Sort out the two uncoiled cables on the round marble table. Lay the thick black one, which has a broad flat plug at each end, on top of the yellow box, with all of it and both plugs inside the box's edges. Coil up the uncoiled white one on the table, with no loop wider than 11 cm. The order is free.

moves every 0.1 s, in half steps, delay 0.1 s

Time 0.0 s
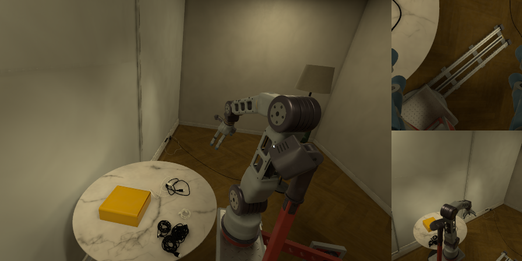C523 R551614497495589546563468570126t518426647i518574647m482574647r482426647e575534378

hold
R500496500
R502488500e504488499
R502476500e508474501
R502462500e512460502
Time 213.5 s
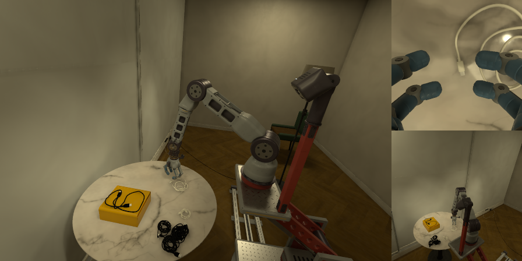C523 R482697507500600507580504440040t519468632i518524631m482523631r482477631e511544488

Rt500507499i500495500m500495500r500505500
Rt500506500i500496500
Rt500505500
Rt500507500
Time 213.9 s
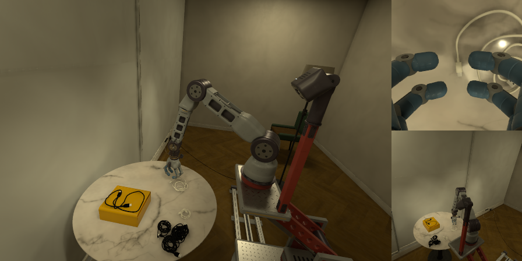C523 R482697507500600507581504442026t519476631i518519630m482518631r482481630e511544488

hold
R500502500t500501499i500498499m500497499r500503499
R498522498500492500500t500500499i500500501m500499500r500501500
R497548496498484498500t500503500i500499500m500499500r500501500
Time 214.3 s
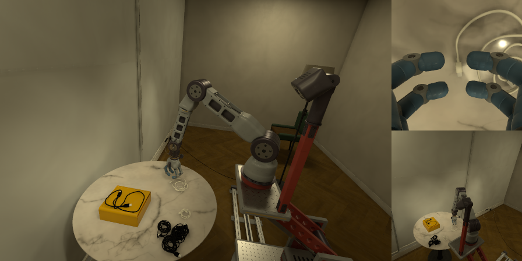C523 R482698507499600507582504444021t519480630i518517630m482517630r482483630e510545489

R499560496498486498500t500503499i500497499m500497499r500502499
R500550500t500501500i500499500m500500501r500500501
R500534500t499500500m500499500r500501500
R498522500t500501501m500501501r500500501
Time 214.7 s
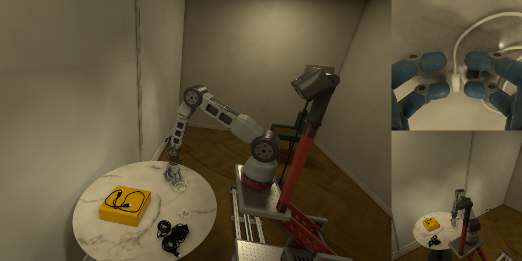C523 R482709507500600506586503449018t518482630i518516630m482516631r482484630e507554490

Rm500501500
R500504500
hold
Rr500499500
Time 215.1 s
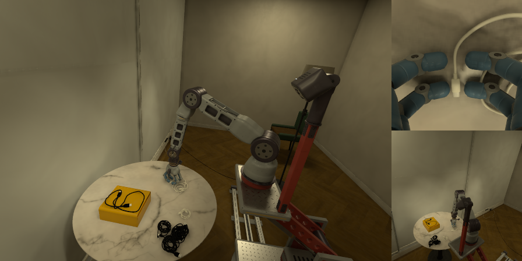C523 R482710507500600506586503449016t519484631i518516630m482516629r482484631e506555491

R500502500500500500500m500502502
hold
hold
hold
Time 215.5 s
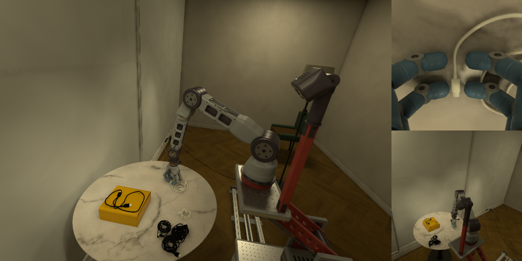C523 R482710507500600506586503449016t519484631i518516630m482516630r482483630e506555491

Rt500503499i500498500m500499501r500503500
Rt500505500i500495500m500496501r500505500
Rt500505500
Rt500504500i500495500m500496501r500505500
Rt500503500i500495500m500496501r500505500
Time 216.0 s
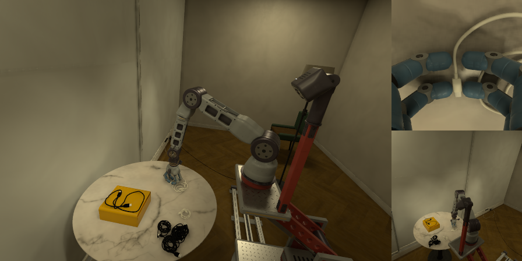C523 R482710507500600505586503449008t519489631i518512630m482513630r482488630e506555491

Rt500503500i500495500m500501501r500500501
Rt500503500i500495500r500499500
R498504500t500504500i500495500
Rt500504500i500495500
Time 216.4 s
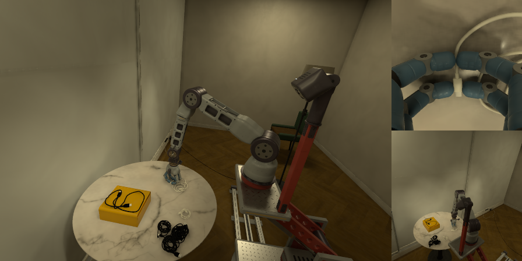C523 R482710507500600505586503449000t519492631i518507631m482513630r482488631e506555491

Rt500504500i500495500
Rt500503499i500497499
Rt500502497i500495497m500497499r500504498
Rt500505496i500492495m500494498r500507497
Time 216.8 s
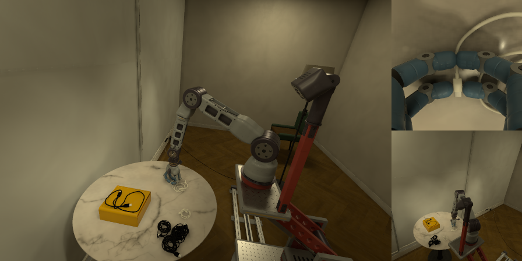C523 R482710507500600506586503449000t519493632i518506632m482513630r482488631e506555491

Rr500507497
Rm500494498
hold
hold
R495476493500488500500
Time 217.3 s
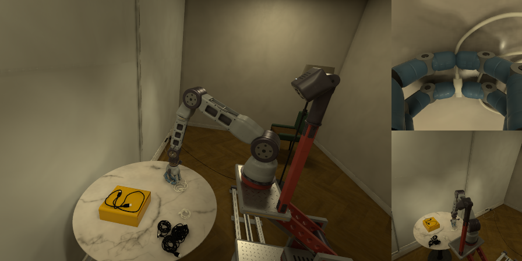C523 R482710507500600506586503449000t519493631i518506631m482512629r482490630e506555491

R492452483502470500500
R492446469504436497500i500492495
R495462460503408494500
R497478460501396494500
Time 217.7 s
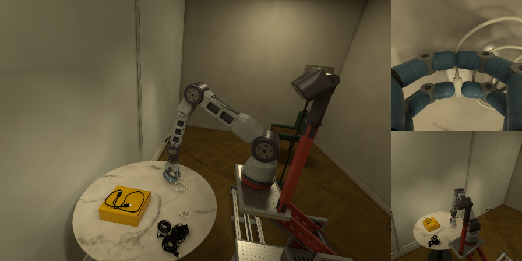C523 R480701501499600507599502486000t519493631i518506631m482512630r482490630e507547485

R499488466501398494500
R502492471501402494500
R506494473501402494500
R509498475499404494500
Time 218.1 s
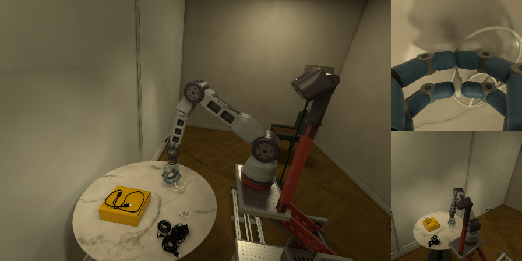C523 R480699495499600506584498554000t519493631i518506631m482512630r482490630e507544481

R511500476499404494500
R513502480499406494500
R517502479499406496500
R520504483499406496500
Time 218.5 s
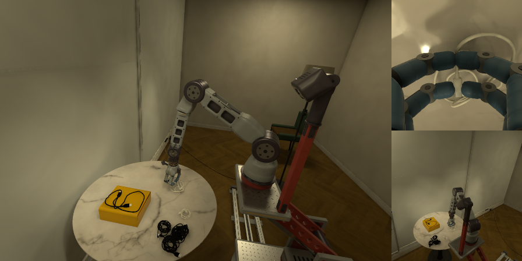C523 R483699490499600504533496594000t519493631i518506631m482512630r482490630e507544479

R522504487499406496500
R525506493499408496500
R526506496499410496500
R526508500499412496500
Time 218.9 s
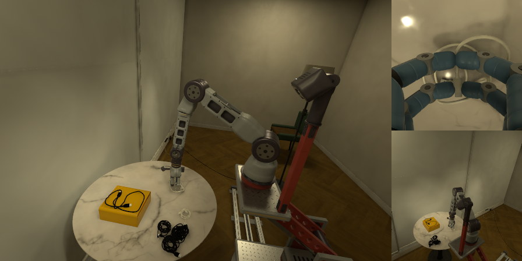C523 R488700489499600503469497595000t519493631i518506631m482512630r482490630e507544479

R527512502499412496500
R525514509499412496500
R522516513499418496500
R514510510499448496500
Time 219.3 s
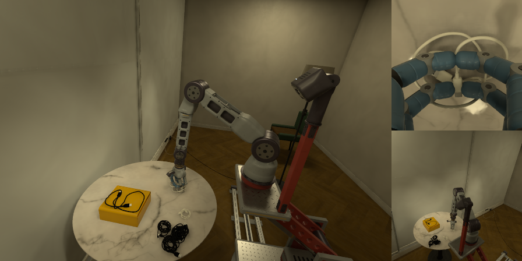C523 R492702490500600502425499566000t519493631i518506631m482512630r482490630e507545481

R506504503500478498500
hold
R500500500
hold
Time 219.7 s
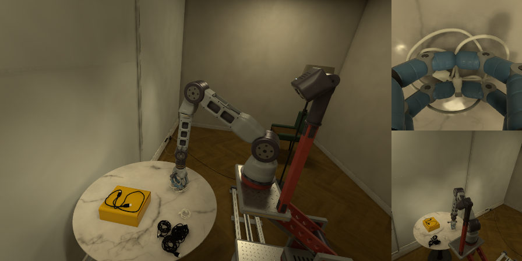C523 R494703490501600502415500553000t519493631i518506631m482512630r482490630e507546483

hold
R501496490500508500500
R501492478500516500500
R504492471500520498500
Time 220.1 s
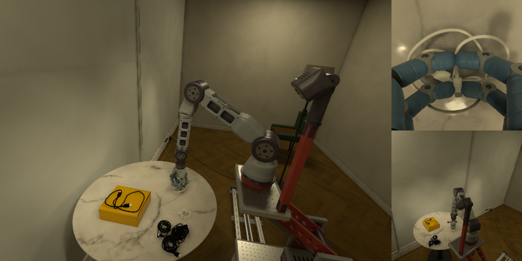C523 R494702488501600502418500557000t519493631i518506631m482512630r482490630e507545481

R509496475500522498500
R515500478499520496500
R520502481499516496500
R522504487499510496500
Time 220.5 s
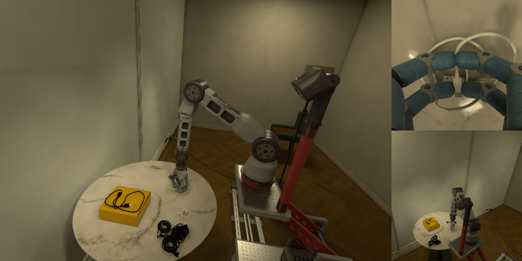C523 R496702484504600502426502568000t519493631i518506631m482512630r482490630e506544478

R523506491497504496500
R518506496
hold
hold
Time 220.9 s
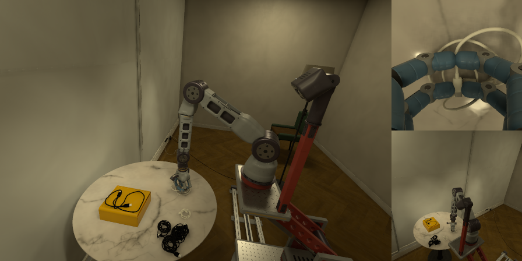C523 R499703483505600500428503569000t519493631i518506631m482512630r482490630e506545479

hold
hold
hold
hold
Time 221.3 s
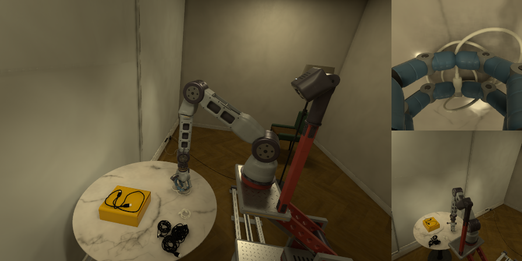C523 R499703483505600500428503569000t519493631i518506631m482512630r482490630e506545479

hold
hold
hold
hold
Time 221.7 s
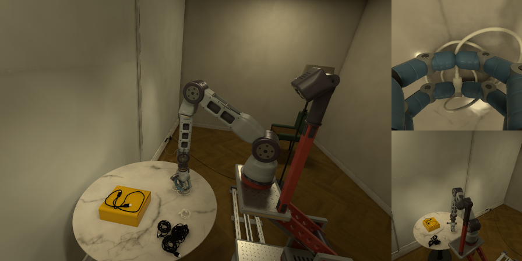C523 R499703483505600500428503569000t519493631i518506631m482512630r482490630e506545479

R497490494
R497482490
R498476488502496502500
R503476492500490502500
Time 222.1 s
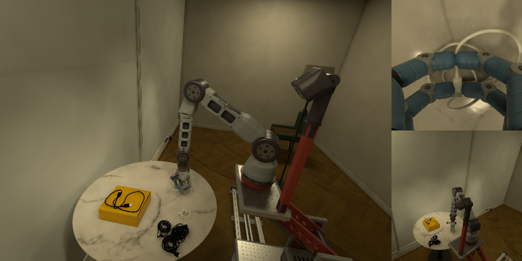C523 R499700481505600501427503568000t519493631i518506631m482512630r482490630e507542477

R509476493500478500500
R513478494500470498500
R510488497500476500500
R504496497
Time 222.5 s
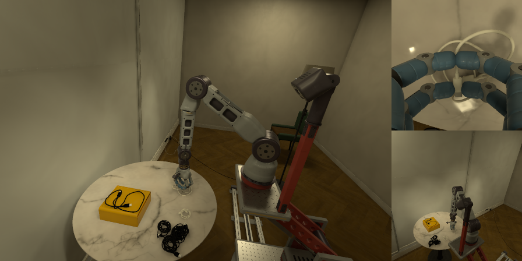C523 R501695480505600502417503556000t519493631i518506631m482512630r482490630e509538475

hold
hold
hold
R511498507500488498500
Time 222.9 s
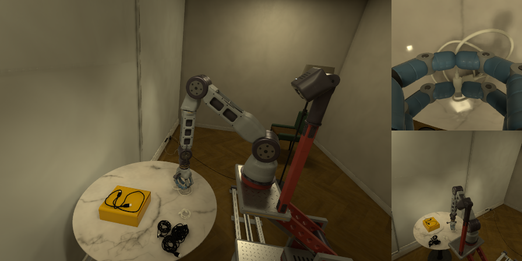C523 R501695480504600502417503555000t519493631i518506631m482512630r482490630e509538475

R522496515497474496500
R529496520497468496500
R527500521497468496500
R527502523497466496500
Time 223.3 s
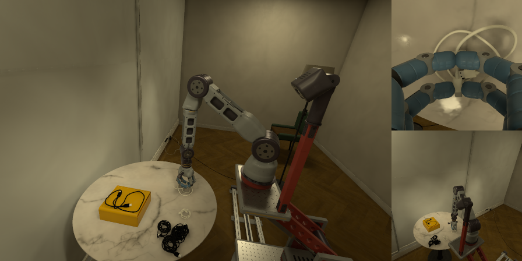C523 R505695483506600501409505540000t519493631i518506631m482512630r482490630e511537478

R526504525495464497500
R522506525495468497500
R519510524495474497500
R514514510497484496500
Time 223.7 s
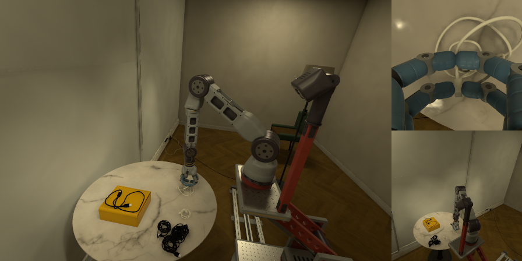C523 R510696488508600500402508518000t519493631i518506631m482512630r482490630e513538483

R508520497497492496500
R502526486499498496500
R500528484499502496500
R500528482499504496500
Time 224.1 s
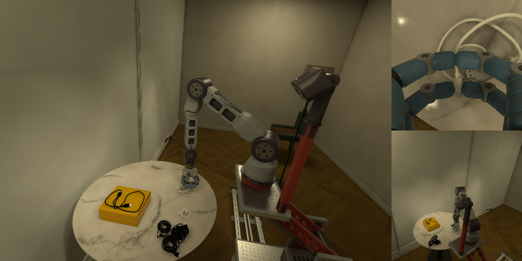C523 R512700487510599499401511512000t519493631i518506631m482512630r482490630e511542485

R498526482499506496500
R498516488
R499506494
hold
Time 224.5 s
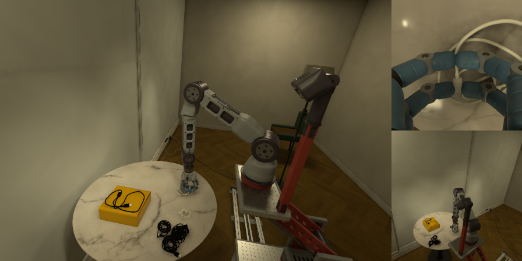C523 R511705484513599498402513515000t519493631i518506631m482512630r482490630e507546483

hold
R506508499500500498500
R508516497
R508514497500500498500
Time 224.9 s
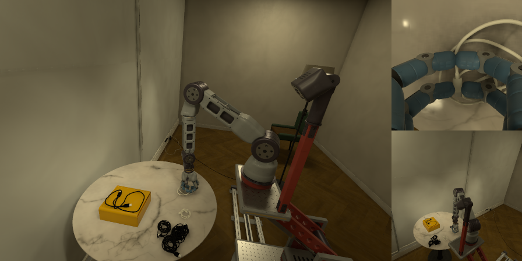C523 R512706484514599498402514515000t519493631i518506631m482512630r482490630e506548484

hold
hold
hold
hold
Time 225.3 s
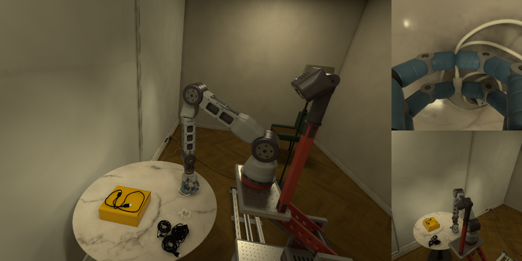C523 R513707483514599498402514515000t519493631i518506631m482512630r482490630e506549484

Rt500502497i500496496m500497498r500503498
Rt500495499i500504499m500501500r500497500
Rt500490499i500510499m500505500r500493500
Rt500490500i500512500m500505501r500493500
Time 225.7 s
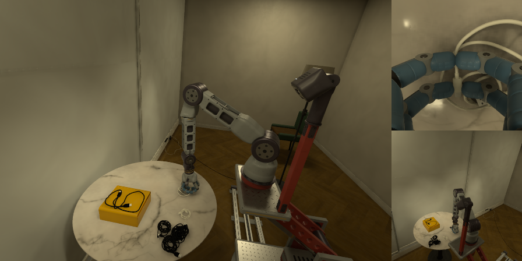C523 R513707483514599498402514515004t519489630i518509630m482514630r482487630e506549484

Rm500505501
Rm500502501
Ri500501500
hold
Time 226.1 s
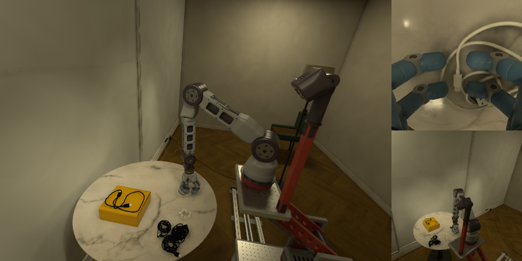C523 R513707483514599498402514515019t519482630i518518630m482517631r482482630e506549484

hold
hold
hold
R500492500
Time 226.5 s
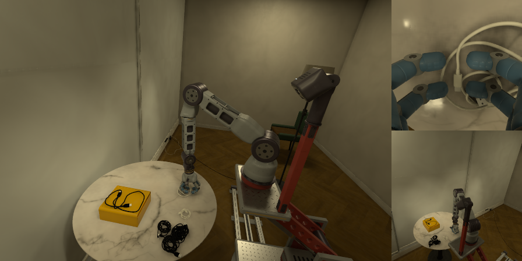C523 R513707483514599498402514515019t519482630i518518630m482517631r482482630e506549484

R500480500500500502500
R500464500503500504500
R502450500503500504500
R495432497503498508500
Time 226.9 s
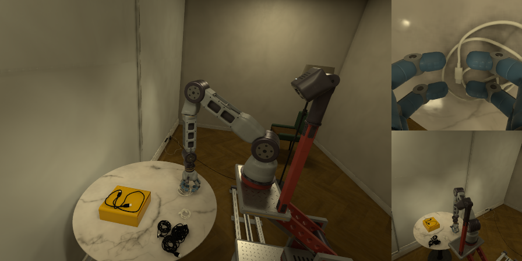C523 R513702484512599499402512515019t519482630i518518630m482517631r482482630e508545483

R491420493503498510500
R485410490506496513500
R483412490506496513500
R487442494503496510500
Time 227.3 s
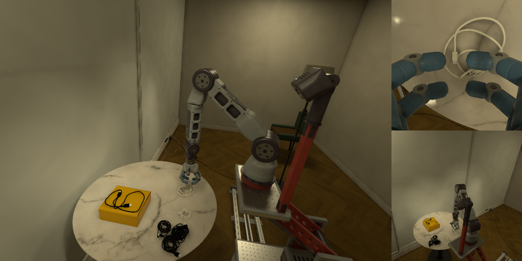C523 R510685482504600503401504514019t519482630i518518630m482518631r482482630e516529477

R496478499
R500500500500500500500
hold
hold
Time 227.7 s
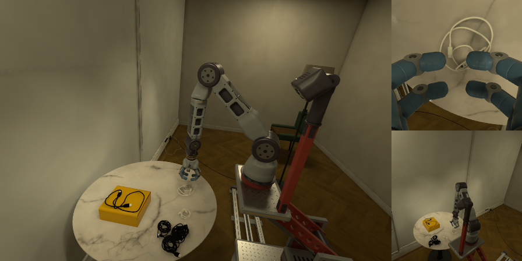C523 R509680482502600504401501513019t519482630i518518630m482518631r482482630e522522474

hold
Rt500498503i500502503m500502503r500498503
Rt500487511i500514511m500514511r500487511
Rt500469517i500534518m500534517r500466518
Rt500453514i500544514m500544514r500457514
Rt500459505i500538505m500538505r500461505
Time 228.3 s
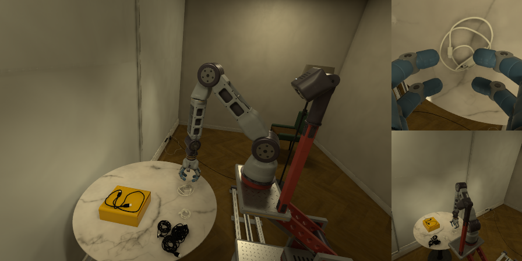C523 R509680482502600504401501513062t519461645i518539646m482539646r482461646e521522474

Rt500474499i500526499m500526499r500474499
Ri500514498r500486498
hold
Rm500502499
